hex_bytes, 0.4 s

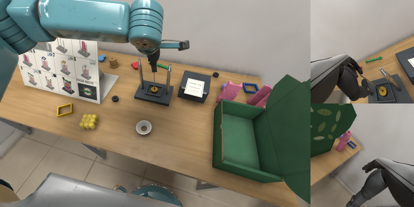R 548 364 142, 0 100 0, 22 0 98, 96, tips 15 -12 123, 21 106 124, 4 106 125. L -7 297 393, 4 100 8, 11 8 -99, 10, tips 18 -29 107, 18 -64 108, 6 -43 72. Base. Head 12 54. Camera 454, 0 81 59, 100 0 0

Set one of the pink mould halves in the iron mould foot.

8008008008008008000008008008008008008008008008008117E769A800800800E4E800800800800800800800800800800800800800800
